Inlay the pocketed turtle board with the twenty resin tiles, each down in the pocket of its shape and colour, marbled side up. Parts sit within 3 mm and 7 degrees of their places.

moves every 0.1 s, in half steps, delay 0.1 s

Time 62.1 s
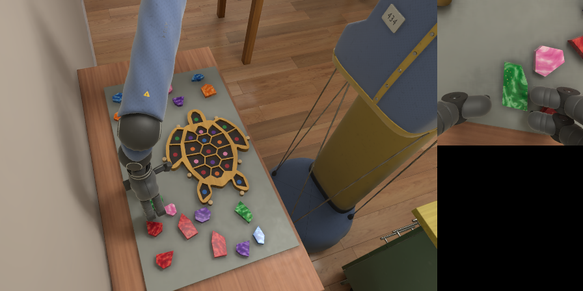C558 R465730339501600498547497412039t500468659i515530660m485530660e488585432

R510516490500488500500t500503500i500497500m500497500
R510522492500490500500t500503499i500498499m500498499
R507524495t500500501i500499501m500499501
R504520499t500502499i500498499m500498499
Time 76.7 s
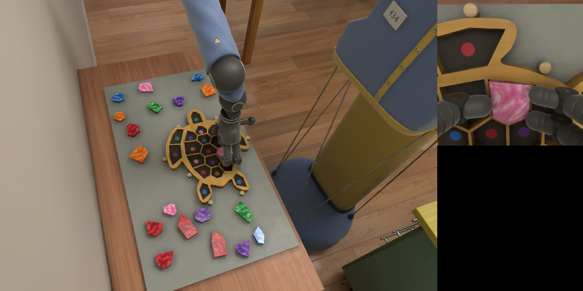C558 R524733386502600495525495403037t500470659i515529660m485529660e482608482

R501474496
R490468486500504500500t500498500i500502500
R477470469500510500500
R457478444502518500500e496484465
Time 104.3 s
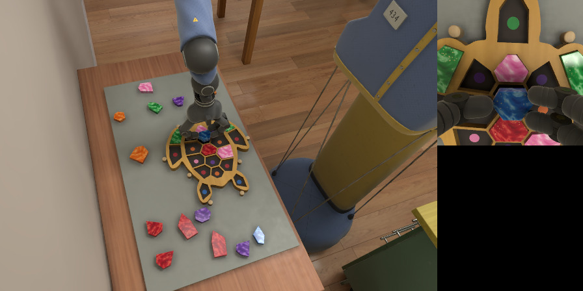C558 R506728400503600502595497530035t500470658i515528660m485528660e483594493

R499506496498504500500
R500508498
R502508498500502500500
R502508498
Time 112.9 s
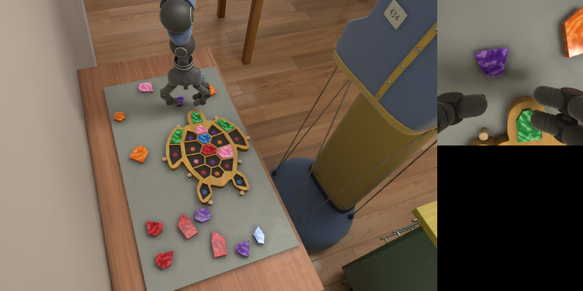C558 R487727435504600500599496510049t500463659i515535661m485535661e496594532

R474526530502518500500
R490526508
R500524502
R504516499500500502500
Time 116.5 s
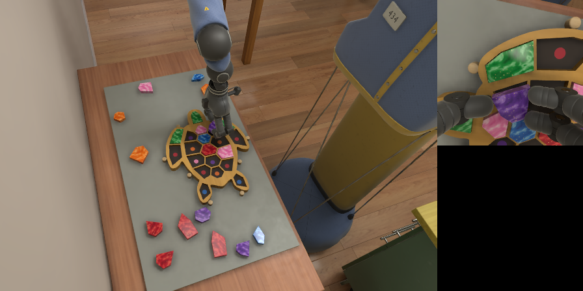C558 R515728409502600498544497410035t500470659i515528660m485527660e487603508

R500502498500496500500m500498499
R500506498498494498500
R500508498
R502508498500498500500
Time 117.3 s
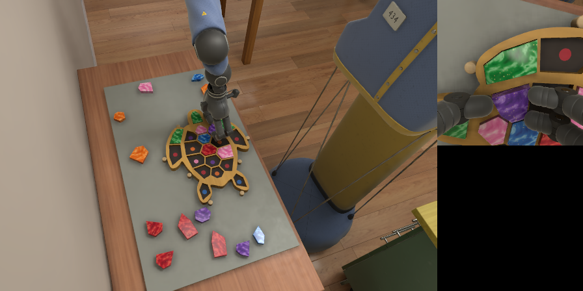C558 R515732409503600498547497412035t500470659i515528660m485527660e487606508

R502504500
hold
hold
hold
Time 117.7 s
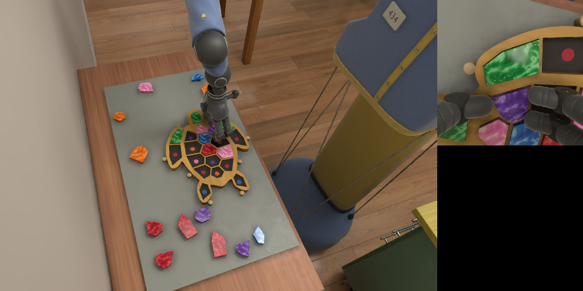C558 R515733409502600497547497412035t500470659i515528660m485527660e487607508

R502496498t500502499i500499500m500499500
R502492498t500500499i500499500m500499500
R502484498t500498500i500502500m500502500
R502474502t500497500i500503500m500503500
R499468516500502500500i500502500m500504500e507480528
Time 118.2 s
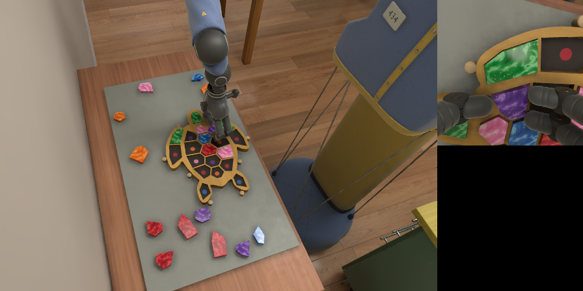C558 R515731409502600497547497412036t500469659i515529660m485528661e487606508

R494468535500506500500t500499500m500502500e514476549
R485476564500510500500e526484580
R478486590500514500500e540492609
R473492609500518500500e553494627
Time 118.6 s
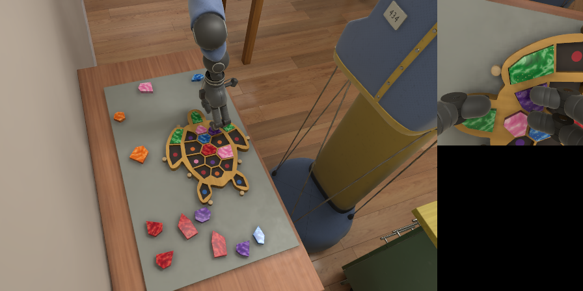C558 R512726419502600497542497409040t500468659i515530660m485530661e490601517

R469496614500518500500e561494627
R469498618502518500500e567494628
R469498618502518500500e574500621
R467500618502518502500e580500620
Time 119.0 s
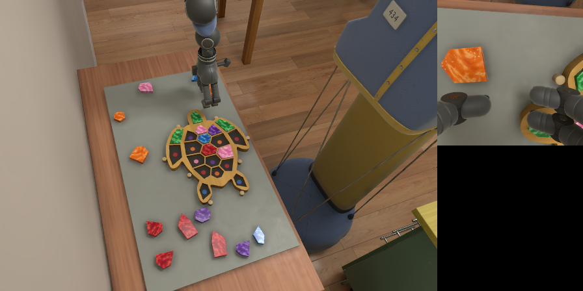C558 R505725444502600497530496405040t500468659i515530660m485530661e502600543

R469508614502518502500e579500605
R473514605502516500500
R478520588500514500500
R485526562500510500500
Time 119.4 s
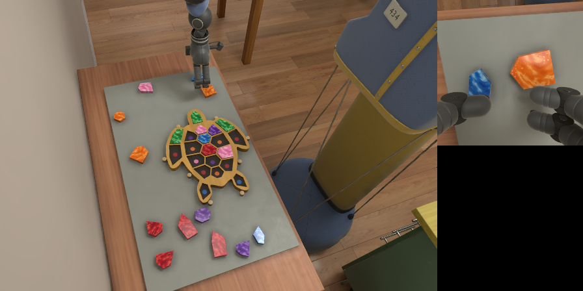C558 R499728467501600497518497402040t500468659i515530660m485530661e518600564

R491528539502506502500
R495528515
R500524502
R502514498500500500500
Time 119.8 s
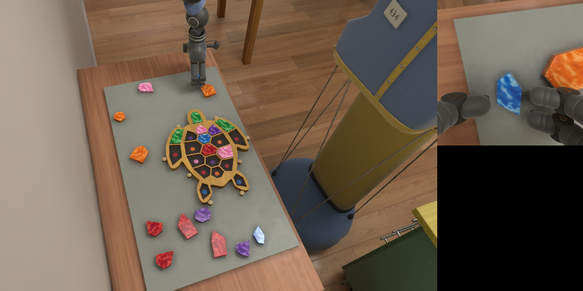C558 R497734474501600497515497401040t500468659i515530660m485530661e524602571

hold
hold
hold
hold
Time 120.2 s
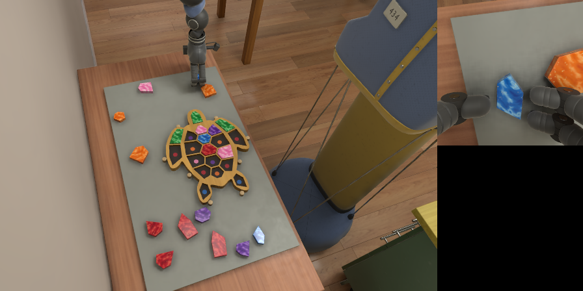C558 R497736474501600497515497401040t500468659i515530660m485530661e523603570

hold
hold
R503496496
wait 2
R502498500
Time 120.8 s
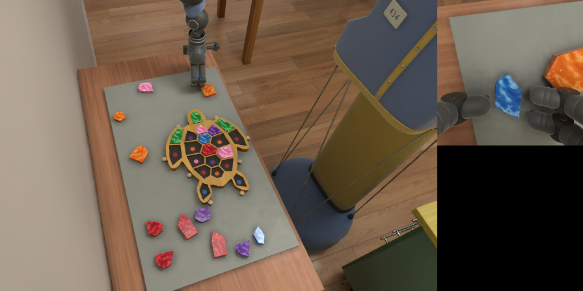C558 R497735474501600497515497401040t500468659i515530660m485530661e523603570

hold
Rt500506500i500495500m500494499
R504498501500502500500
Ri500495500
Rt500503500i500495500m500495500
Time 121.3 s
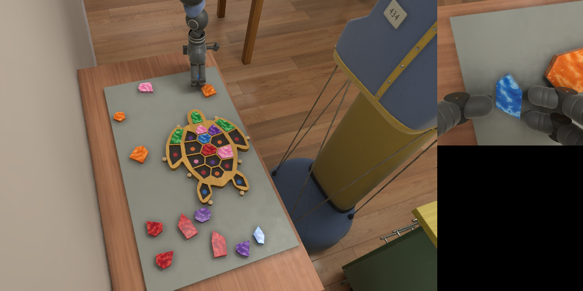C558 R497736474501600497514497401032t500472659i515527660m485527660e523603570

Rt500502500i500495500m500495500
R502498498t500502500i500495500m500495500
Rt500503500i500495500m500495500
Rt500499500i500499500m500500501
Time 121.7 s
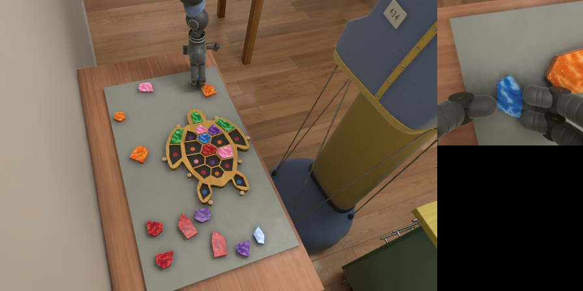C558 R497736474501600497514497401024t500475659i515521660m485521660e523603570

Rt500501499m500499499
Rt500502498i500498499m500498499
hold
Rt500503499i500497499m500497499
R502490498
R502478498
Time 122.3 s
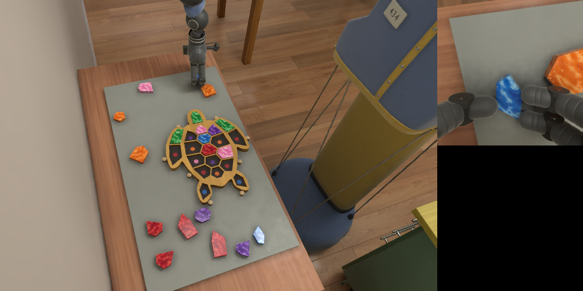C558 R497736474501600497514497401023t500475658i515521660m485521660e523603570

R506464489500498500500t500503499i500497499m500497499
R513456474500490500500t500504499e490482490
R522458447502478500500
R528462420502466500500
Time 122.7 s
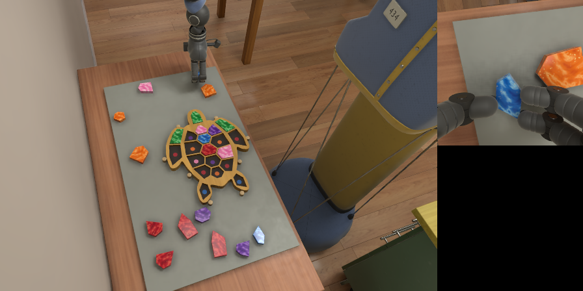C558 R498730472501600497517497401022t500475659i515520660m485520660e523601570

R537474397500456500500
R543488384500450500500
R544496380500448500500e422500391
R546498380500448498500e424498379
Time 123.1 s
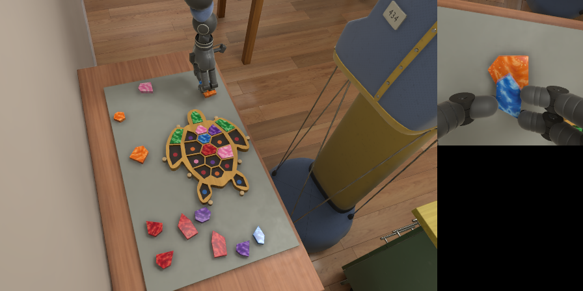C558 R504725452501600498545497411022t500475659i515520660m485520660e509600554

R546496378500448500500e431502376
R546498378500448500500e437510373
R544498378500448500500e444506368
R546500380500448500500e451506365
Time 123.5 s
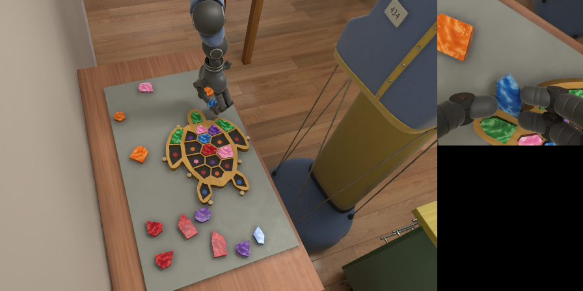C558 R513725427502600499575497433022t500475659i515520660m485520660e493599526

R544494378498448500500e461498363
R545500382500450498500
R542492379498450500500
R546500378498448500500e486508361
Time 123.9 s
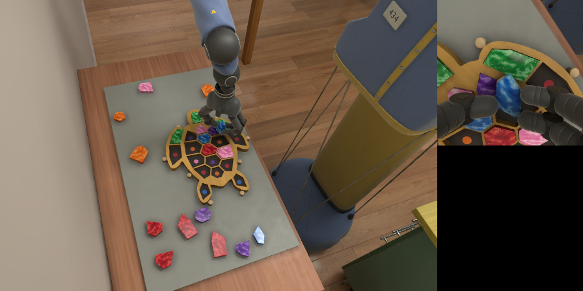C558 R521725402503600500594497466022t500475659i515520660m485520660e484600495

R546500380500448500500e492504360
R544500378500448500500e501504358
R543504386498452500500e506504375
R538506401498458500500
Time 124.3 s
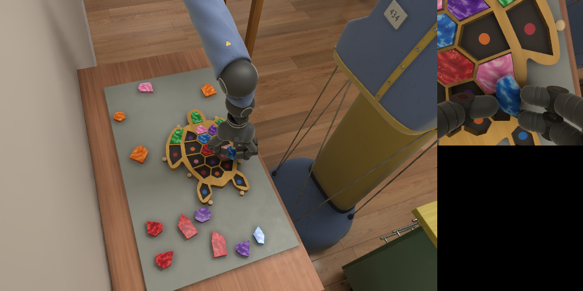C558 R530725376504600502600496503022t500475659i515520660m485520660e482601464

R529510428498468500500
R519506449498478502500
R511508473498488502500
R506502489
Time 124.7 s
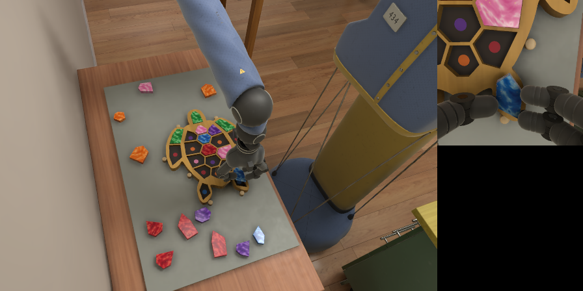C558 R536727360504600502596496527022t500475659i515520660m485520660e484602446

R502498498
R502498500500500500500
hold
hold
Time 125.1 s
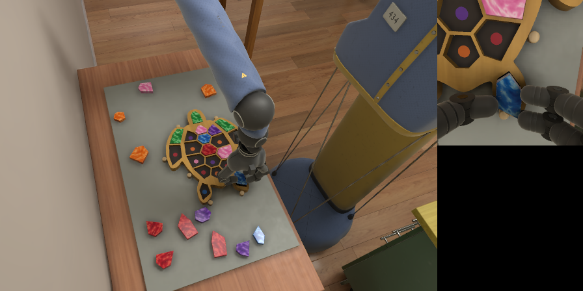C558 R536728358503600501595496530022t500475659i515520660m485520660e484602444

hold
hold
R504498501
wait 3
R502500498500498500500
R503504496500496500500
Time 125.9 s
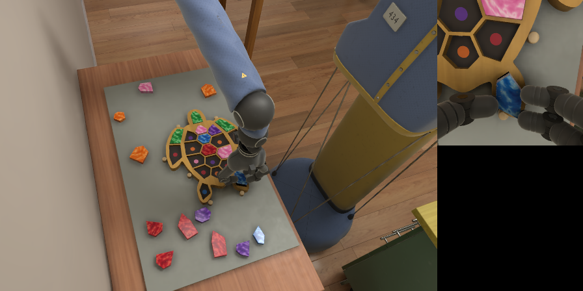C558 R536728359503600501595496530022t500475659i515520660m485520660e484602444

R505508497500494502500
R505510497
R502508498
R502508498
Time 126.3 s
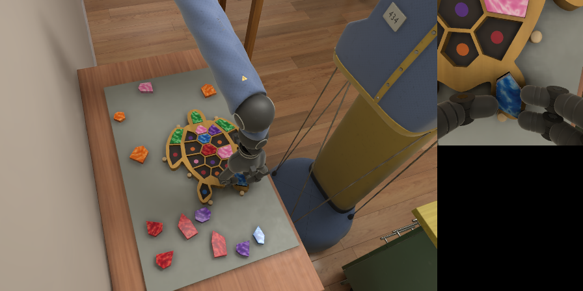C558 R537730358503600501594497533022t500475659i515520660m485520660e484603443

R502508500
R502510498
R502506498
hold
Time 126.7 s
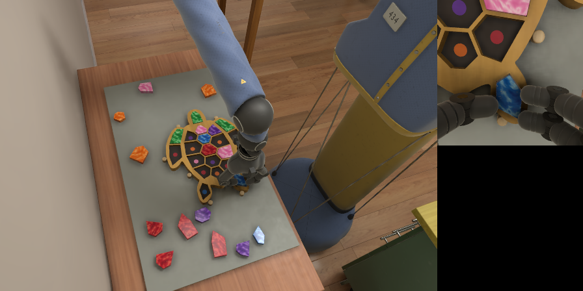C558 R537732358503600501594497533022t500475659i515520660m485520660e484605443

hold
hold
R502494500t500501500i500499500m500499500
R502484500t500499500i500501500m500501500
R503476496500498500500t500497500i500502500m500502500
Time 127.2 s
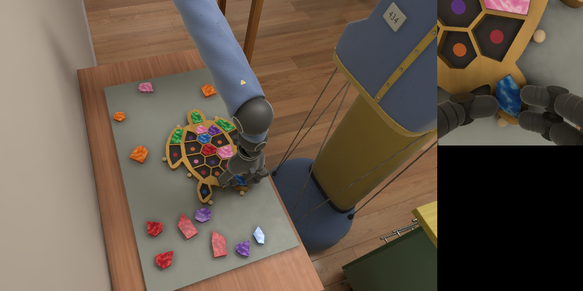C558 R537732358503600501594497533022t500475659i515520660m485520660e484605443

R504470480500486500500t500496500i500504500m500504500
R505468460500470500500t500491500i500511500m500511500
R504476432500444500500t500490501i500513501m500514501
R506488408500424500500i500511501
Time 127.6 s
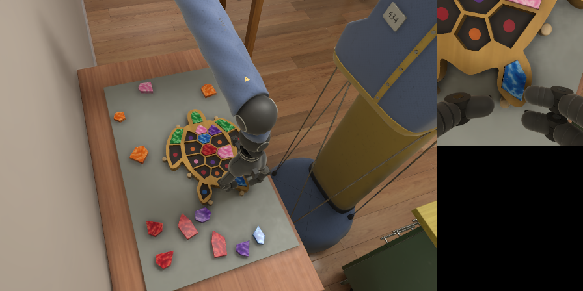C558 R537726353503600501589497546035t500469659i515527660m485526660e485601440

R507494390500410500500
R507496383500404500500e541460385
R507500383500404500500
R507504383498402502500
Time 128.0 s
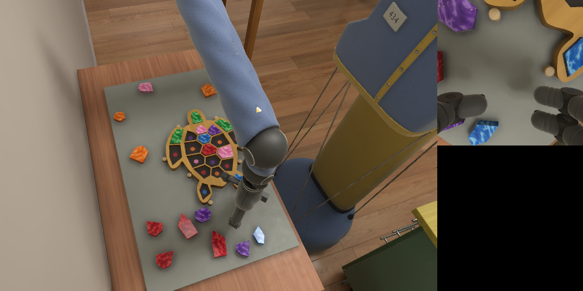C558 R537726330503600503542496591049t500463660i515535661m485535661e491595419

R506512396498410502500
R504518409498422502500
R504526432498442500500
R504530456498462502500
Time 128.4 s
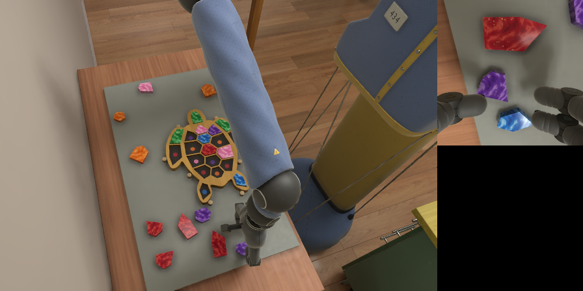C558 R538729309501600504483496598049t500463660i515535661m485535661e502591397

R504530478498480502500
R503528494
R502518500
hold
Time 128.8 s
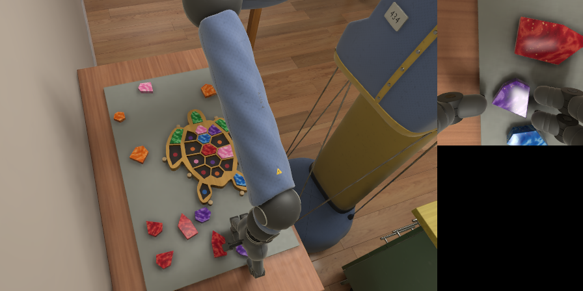C558 R538736305500600504470496595049t500463660i515535661m485535661e506594391

R502498500
hold
Rt500503498i500498499m500497499
R502498500500502500500t500505498i500495499m500495499
R502496500500504500500t500505499
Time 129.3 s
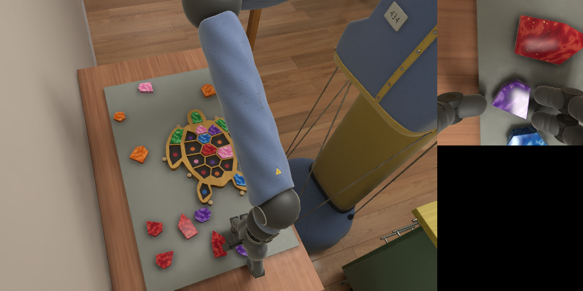C558 R538736305500600503470497595049t500463660i515535661m485535661e506595391

Ri500495500m500495500
Rt500506500i500495500m500495500
Ri500495500m500495500
Rt500499500i500495500m500499500
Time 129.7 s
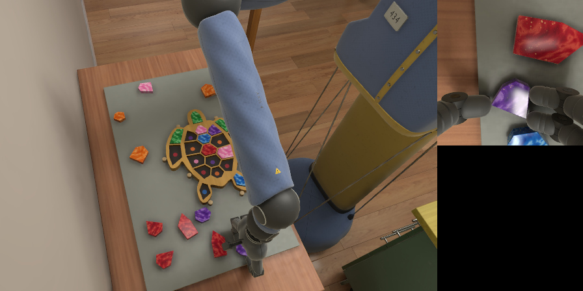C558 R538736305500600503472497596037t500469659i515529660m485529660e506595391

Rt500500499i500499499m500499499
Rt500502498i500499499m500498499
hold
Rt500504499i500499500m500497500
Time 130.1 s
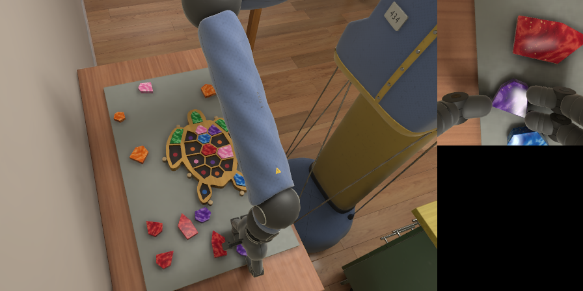C558 R538736305500600503472497596035t500469658i515527660m485528660e506595391

R502488500
R500474500500502502500e502480498
R496462511500512502500t500504499i500497500m500496499
R491456527500526500500t500503499i500498499m500497499
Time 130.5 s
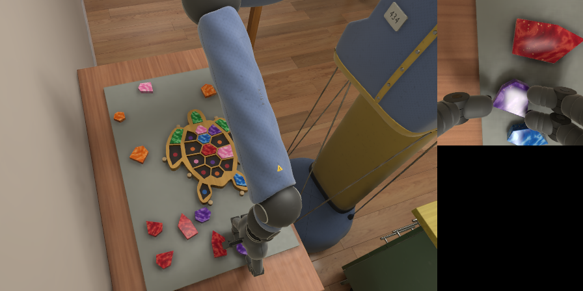C558 R538732305499600503473497596035t500470659i515527660m485528661e506593391

R477460551500548498500
R467468573500568500500i500497499
R458482590502584500500t500504499
R457492596502592498500t500504498m500496498
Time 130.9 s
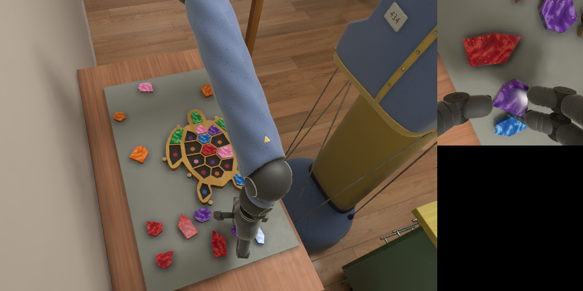C558 R532725317500600503512497599035t500470659i515527660m485528661e499590403

R454498599500596498500
R456498600500596500500
R456498600502596500500e462522613
R456498600502598498500
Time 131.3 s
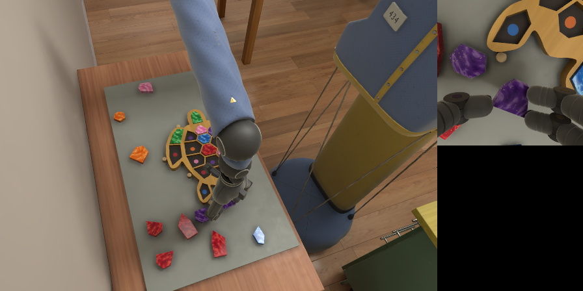C558 R522725338503600502573497569035t500470659i515527660m485528660e488596428

R456498598502598498500
R454500599502598500500e480524622
R454498599502596500500e485516619
R456498600502596500500
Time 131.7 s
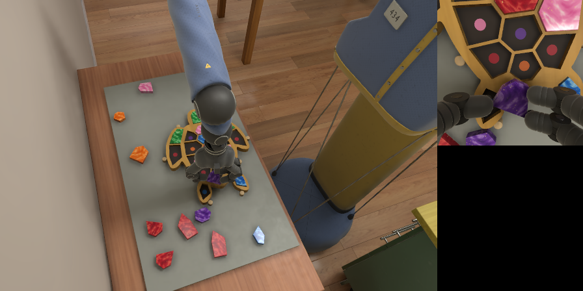C558 R513725359504600500600496504035t500470659i515527660m485528660e483601453

R458500600502596500500
R454494597500596500500e501472610
R456500600500598500500e505472607
R454498597500598500500e511492610
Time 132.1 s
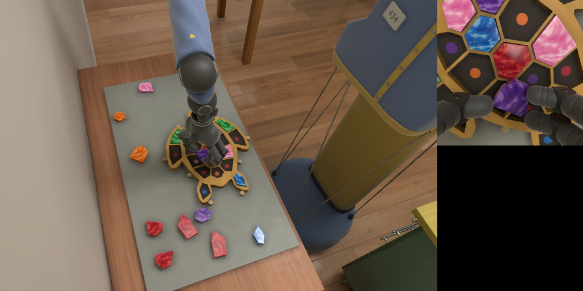C558 R503725381503600498579497439035t500470659i515527660m485528660e482601478

R462506591502588498500
R464506577502572500500
R476512557502554500500
R486508534500536500500
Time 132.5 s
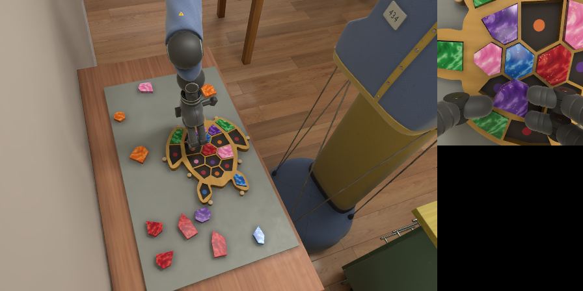C558 R494727399501600498531497405035t500470659i515527660m485528660e485601499

R495504515500518500500
Rt500504499
Rt500503499i500498499m500497499
R502498498
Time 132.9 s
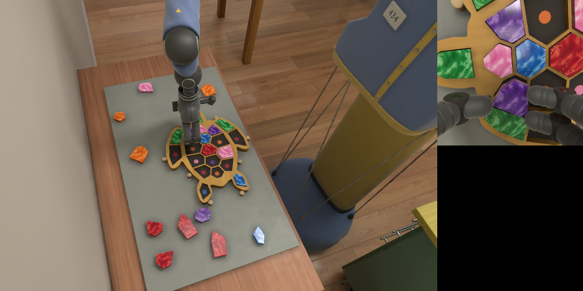C558 R493728402501600497520497402035t500470659i515527660m485527660e486603505

hold
R502502498500502502500
R504506499500504502500
R504508499500504502500
R502508498
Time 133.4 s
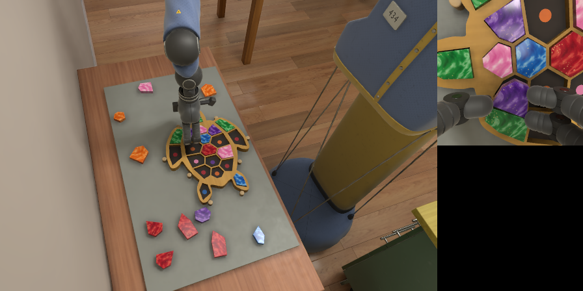C558 R493729402501600497519497402035t500470659i515527660m485527660e486604505

R502508498
R502508498
R502508498
R502510498
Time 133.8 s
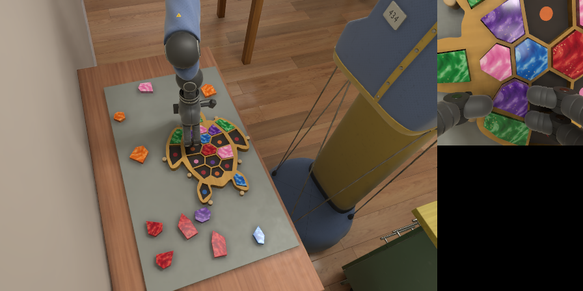C558 R493731402500600497518497402035t500470659i515527660m485528660e486605504

R502506500
hold
hold
R502498498
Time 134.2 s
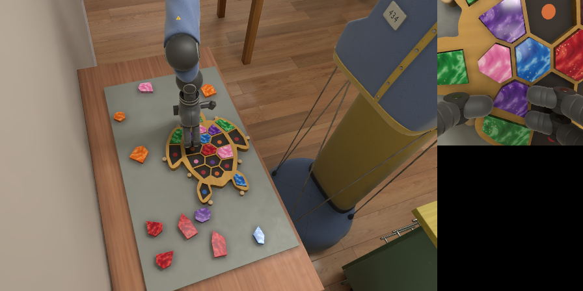C558 R493733402500600497518497402035t500470659i515527660m485528660e486607504

hold
Rt500501500i500499500m500499500
R502494498t500499500i500501500m500501500
R504484499t500498500i500502500m500502500
R502476500t500496500i500504500m500504500e501484508
R487470504500504500500t500495500i500506500m500506500e502480513
